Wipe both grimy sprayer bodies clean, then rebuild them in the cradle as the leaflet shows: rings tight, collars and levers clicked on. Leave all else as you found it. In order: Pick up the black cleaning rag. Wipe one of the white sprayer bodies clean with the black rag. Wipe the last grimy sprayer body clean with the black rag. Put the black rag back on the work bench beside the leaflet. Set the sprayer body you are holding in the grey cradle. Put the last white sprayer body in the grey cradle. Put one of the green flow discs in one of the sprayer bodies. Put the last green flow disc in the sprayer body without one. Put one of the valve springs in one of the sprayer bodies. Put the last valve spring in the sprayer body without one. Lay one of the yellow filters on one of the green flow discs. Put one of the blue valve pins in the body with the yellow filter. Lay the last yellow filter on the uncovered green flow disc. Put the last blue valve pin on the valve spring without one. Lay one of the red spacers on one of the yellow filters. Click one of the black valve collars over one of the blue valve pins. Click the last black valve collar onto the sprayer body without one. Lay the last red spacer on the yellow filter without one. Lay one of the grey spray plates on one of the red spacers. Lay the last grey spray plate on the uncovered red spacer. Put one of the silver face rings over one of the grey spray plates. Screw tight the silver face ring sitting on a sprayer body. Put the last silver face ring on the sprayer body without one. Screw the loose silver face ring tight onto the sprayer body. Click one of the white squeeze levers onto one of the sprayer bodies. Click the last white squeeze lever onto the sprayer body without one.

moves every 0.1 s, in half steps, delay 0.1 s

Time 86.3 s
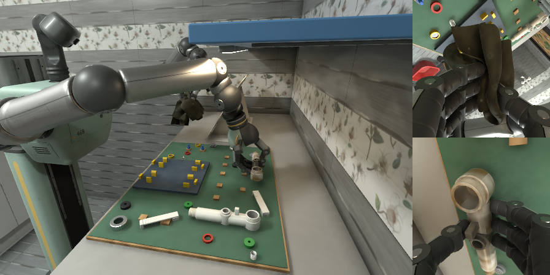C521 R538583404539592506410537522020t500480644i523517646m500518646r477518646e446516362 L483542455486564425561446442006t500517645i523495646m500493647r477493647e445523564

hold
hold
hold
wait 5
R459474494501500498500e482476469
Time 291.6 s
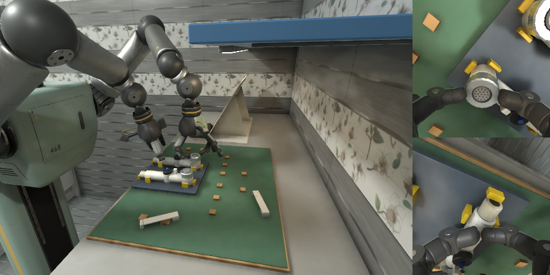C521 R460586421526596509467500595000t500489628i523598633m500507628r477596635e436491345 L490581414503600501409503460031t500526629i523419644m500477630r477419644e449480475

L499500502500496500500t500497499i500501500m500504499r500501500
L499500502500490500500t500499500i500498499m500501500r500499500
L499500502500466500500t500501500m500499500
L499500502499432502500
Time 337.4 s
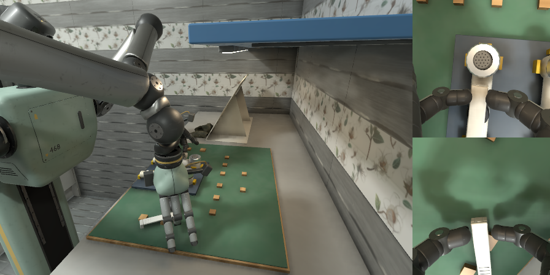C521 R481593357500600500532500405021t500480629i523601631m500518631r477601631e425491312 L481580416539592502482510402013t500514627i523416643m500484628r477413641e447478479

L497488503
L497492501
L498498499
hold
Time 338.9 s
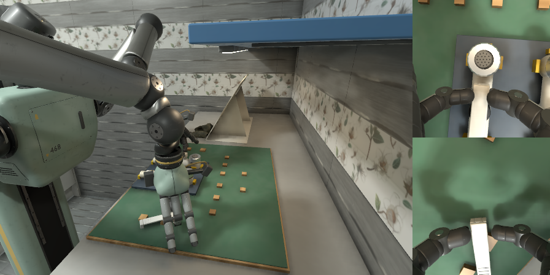C521 R481593356500600500532500405018t500482629i523601631m500517631r477601631e425491312 L481579416539592502482510402012t500515629i523417644m500485630r477413641e446478479

Rt500504500i500502498m500495500r500502498
Rt500500499m500498499 Lt500502500m500498500r500501501
Rt500501498i500500499m500495497r500500499 Lt500503500r500499500
Ri500499501r500499501 L497500501t500504500i500492495m500498500r500494496
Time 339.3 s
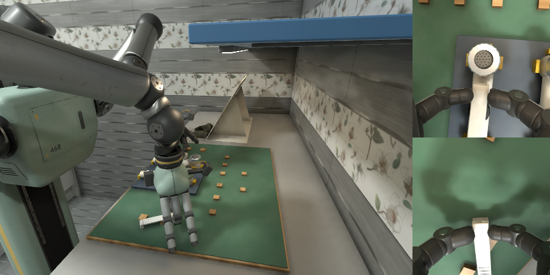C521 R481592356500600500532500405013t500484629i523600631m500514631r477600631e425491312 L481579416540592502482510402014t500516629i523416643m500484630r477412641e446478479

Rt500503499i500499501m500494498r500499501 Li500487491r500490492
Rt500504499m500494498 Lr500491493
Ri500499501r500499501 Li500494495r500495496
Rt500505498i500498502m500492497r500498502 Li500495496r500495496
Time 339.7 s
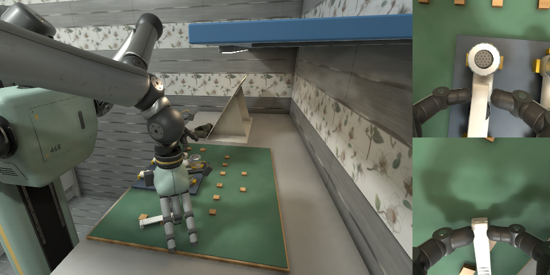C521 R481592356500600500532500405012t500484629i523598633m500513630r477598633e425491312 L481580416540592502482510402019t500519629i523406636m500482630r477407637e446478479

Ri500497502m500491496r500497502
Rt500506497i500497502m500490495r500497502 Li500495496
Ri500497502r500497502 Li500496496r500496497
Rt500507496i500495504m500489494r500495503 Li500496496r500496497
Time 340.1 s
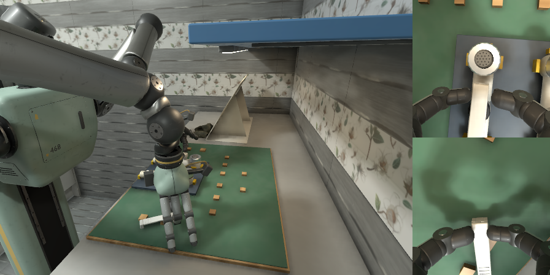C521 R481592356500600500532500405012t500484629i523595635m500513631r477595636e425491312 L481580416540592502482510402020t500520629i523402633m500482630r477405635e446478479

R498490506500502500500i500494504m500488494r500494504 L499490502r500496497
R495474511500506500500t500508496m500487493r500494504 L499476502499500502500r500496496
R490460535500520500500t500509495i500498501m500486492r500493504 L513468516500500506500r500496496
R484454571500538500500i500497502 L537472541501498513500e494506545
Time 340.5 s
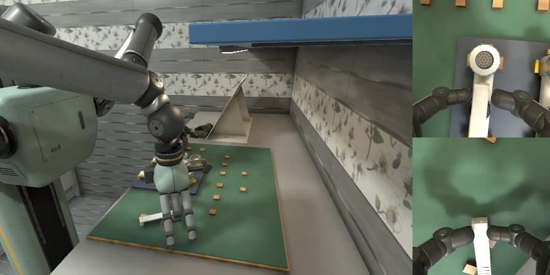C521 R481589358500600500528500404012t500484629i523589640m500513631r477588640e425489314 L481576416538592502482510402020t500520629i523402633m500482630r477400632e445477482

R480454596500548500500t500510494i500495503m500485491r500495503 L554484563501498518500e500516554
R479454604499552502500r500495503 L565494574499498519500e507524552
R482460592500546500500 L559500567500498515500
R484468571500536500500i500497501 L542502550500500511500
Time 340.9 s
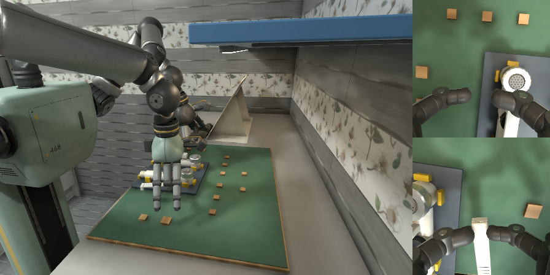C521 R477579379500600500493500400012t500484629i523585642m500513631r477582643e428486324 L493574430526597502482507402020t500520629i523402633m500482630r477398629e445481493

R488478540500522500500 L524500527501500507500
R493490517i500497501r500499500 L509498510
Ri500496502
R497500497502500501500 L497498497501500498500
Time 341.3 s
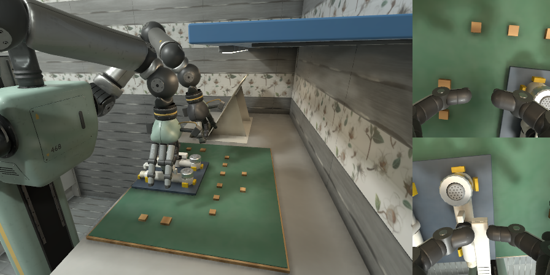C521 R475576387500600499479500402012t500484629i523581644m500513631r477580644e428485328 L498574435521598502482506402020t500520629i523402633m500482630r477398629e446483495

Rr500498501
R502498512
R506500537500498500500
R508504540
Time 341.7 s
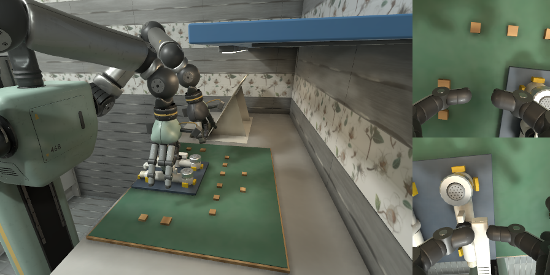C521 R475576388500600500479500402012t500484629i523578645m500513631r477579645e429485329 L498574435522598503482507402020t500520629i523402633m500482630r477398629e446483495

R502508520
R498510504501500498500
R497508497
R497508497
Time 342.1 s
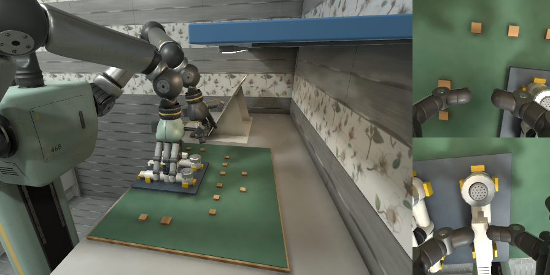C521 R476578393500600500480500402012t500484629i523578645m500513631r477578645e431487333 L498574435522598503482507402020t500520629i523402633m500482630r477398629e446483495

R498510499
R497510501
R498508499
R498510499
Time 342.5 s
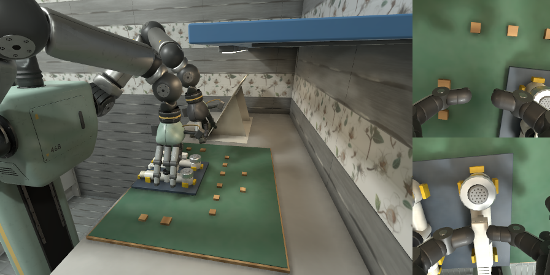C521 R476580393500600500480500402012t500484629i523578645m500513631r477578645e432488333 L498574435522598503482507402020t500520629i523402633m500482630r477398629e446483495

R496514498
R496522498
R497528497
R497530497
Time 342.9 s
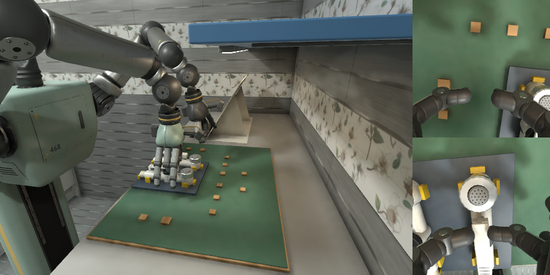C521 R476581393501600501480501402013t500484627i523578645m500514629r477578645e433488333 L498574435522598503482507402020t500520629i523402633m500482630r477398629e446483495

R497530497
R497524497
R497512497
R497502497
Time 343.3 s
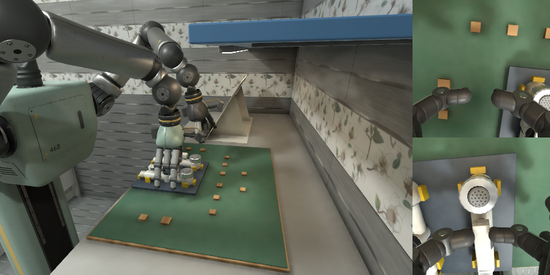C521 R476581393501600501480501402013t500484626i523578645m500515628r477578645e433489333 L498574435522598503482507402020t500520629i523402633m500482630r477398629e446483495

R497494497
R497494497
R496498498
R496500498
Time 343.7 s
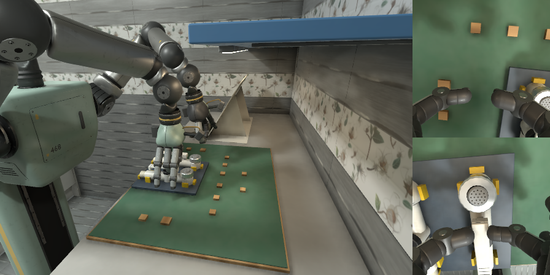C521 R476581393500600500480500402012t500484628i523578645m500513630r477578645e433488333 L498574435522598503482507402020t500520629i523402633m500482630r477398629e446483495

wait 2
Rt500505498m500491496 L498498499
Rt500500499m500499500
Rt500499500m500501500
R498502499t500499500
Rt500499500m500502500
Rt500498500m500502500
Rt500496500m500504500
hold
